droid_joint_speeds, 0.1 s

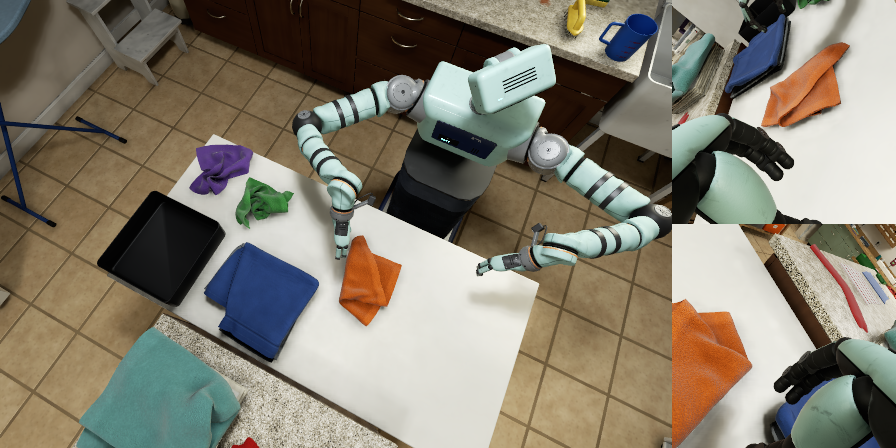R joints 78 64 -43 105 95 -92 63, 591 -185 961, 0 0 -100, 94 33 0, 45, tips 13 10 104, 18 68 106, 3 68 105. L joints 78 91 -48 121 126 -69 14, 473 218 985, 0 0 -100, -57 82 0, 45, tips 12 -11 104, 18 -68 105, 4 -67 105. Torso joints 159. Base. Camera 923 -51 2014, -34 -16 -93, -45 89 1

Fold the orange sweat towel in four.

[-0.20, 0.08, 0.05, 0.29, -0.02, 0.15, -0.14, 0.56, 0.000, 0.000, 0.000, 0.000, 0.000, 0.000, 0.000, 0.000, 0.000, 0.11, -0.60, -0.13, -0.06, -0.35, 0.01, 0.22, 0.57, 0.010, -0.100, -0.010, 0.000, 0.060, -0.010, 0.001, 0.041, -0.013, 0.000, 0.000, 0.000, 0.00]
